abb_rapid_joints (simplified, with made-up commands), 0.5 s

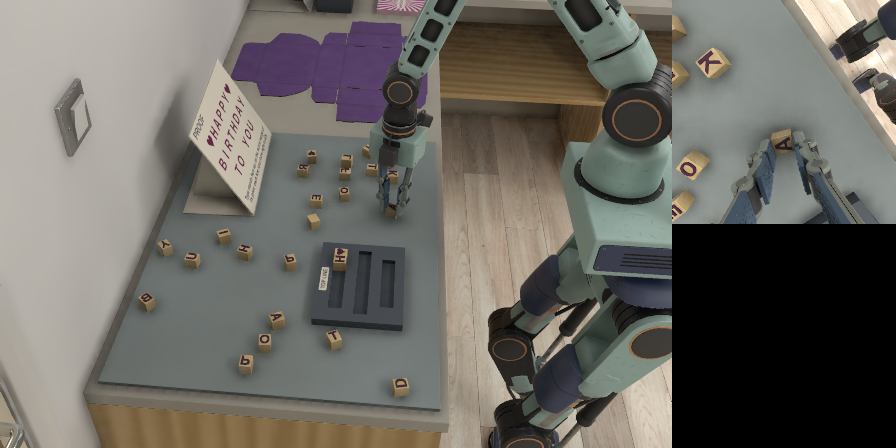R joints 23 37 6 122 -11 20 106, 412 -121 843, 1 -1 -100, -92 40 -1, 23. Torso joints 400. Base. Camera 437 1048 1793, 6 -75 -65, -100 -8 1
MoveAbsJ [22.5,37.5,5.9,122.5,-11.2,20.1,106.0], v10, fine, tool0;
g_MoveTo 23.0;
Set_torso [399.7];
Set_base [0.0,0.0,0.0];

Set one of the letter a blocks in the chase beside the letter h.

MoveAbsJ [23.6,32.4,9.5,122.3,-12.0,25.9,106.5], v100, fine, tool0;
g_MoveTo 14.2;
Set_base [-0.1,0.2,0.0];
